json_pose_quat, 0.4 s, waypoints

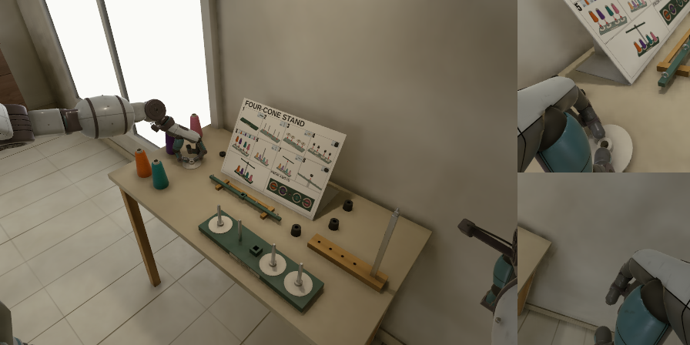R 776 -497 242, -1 -1 -100, 100 0 -1, 20, tips 24 30 133, 25 87 135, 9 54 93. L 649 520 9, -7 -19 -98, -94 35 0, 5, tips 24 -38 133, 27 -73 135, 9 -54 82. Base. Camera 204 -492 789, 49 62 -61, 79 -61 1
{"right": {"position": [0.776, -0.497, 0.242], "rotation": [0.000, -0.706, -0.708, 0.005], "gripper": 0.020, "thumb": [0.024, 0.030, 0.133], "index": [0.025, 0.087, 0.135], "middle": [0.009, 0.054, 0.093]}, "left": {"position": [0.649, 0.520, 0.009], "rotation": [0.085, 0.569, -0.816, 0.058], "gripper": 0.005, "thumb": [0.024, -0.038, 0.133], "index": [0.027, -0.073, 0.135], "middle": [0.009, -0.054, 0.082]}, "base": [0.000, 0.000, 0.000]}

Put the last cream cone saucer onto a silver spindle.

{"right": {"gripper": 0.021, "thumb": [0.024, 0.029, 0.133], "middle": [0.009, 0.054, 0.092]}, "left": {"position": [0.642, 0.478, 0.049], "rotation": [0.085, 0.563, -0.820, 0.058], "gripper": 0.000, "thumb": [0.024, -0.042, 0.132], "index": [0.027, -0.070, 0.134]}}
